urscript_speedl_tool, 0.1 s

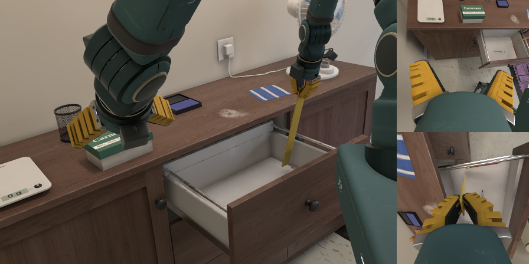R 278 425 1164, -8 95 29, 57 28 -77, 1. L -131 235 548, -26 67 70, 93 -3 37, 87. Camera 734, -3 42 91, 100 8 0

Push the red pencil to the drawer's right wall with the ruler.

speedl(in_tool([-0.203, 0.050, -0.076, -0.05, 0.03, 0.11]), a=5) # right
rq_move(254) # right
speedl(in_tool([0.000, 0.000, 0.000, 0.00, 0.00, 0.00]), a=5) # left
rq_move(1) # left
